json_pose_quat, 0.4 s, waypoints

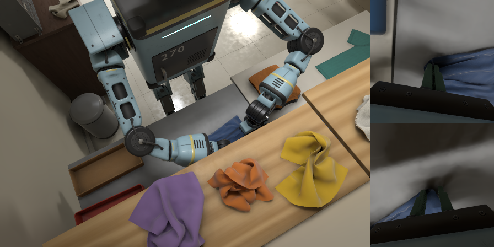R 500 -50 16, 18 0 -98, 0 -100 0, 28. L 413 147 23, 9 0 -100, -1 -100 0, 3. Base. Camera 610 -234 1045, -35 13 -93, 47 88 -6
{"right": {"position": [0.500, -0.050, 0.016], "rotation": [0.000, -0.996, 0.002, -0.089], "gripper": 0.028}, "left": {"position": [0.413, 0.147, 0.023], "rotation": [0.000, 0.999, -0.006, 0.046], "gripper": 0.003}, "base": [0.000, 0.000, 0.000]}

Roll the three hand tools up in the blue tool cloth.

{"right": {"position": [0.500, -0.050, 0.017], "rotation": [-0.004, -0.996, 0.001, -0.090], "gripper": 0.026}, "left": {"position": [0.412, 0.147, 0.023], "gripper": 0.004}}
